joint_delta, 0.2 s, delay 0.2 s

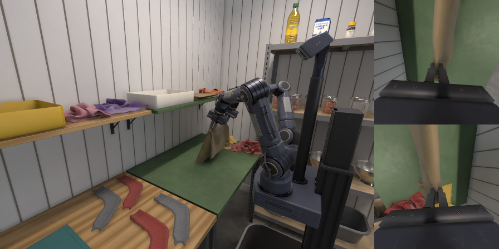R joints 21 19 56 101 -48 67 -42, 471 -137 252, 37 0 -93, 93 0 37, 8. L joints -17 20 22 97 -41 64 -39, 470 58 252, 37 0 -93, -93 0 -37, 9. Torso joints 442. Base. Camera -29 1035 585, 56 -79 -27, -82 -58 1

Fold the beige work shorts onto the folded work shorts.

R511423520487523487476496 L470450508485471522515497 B500500500
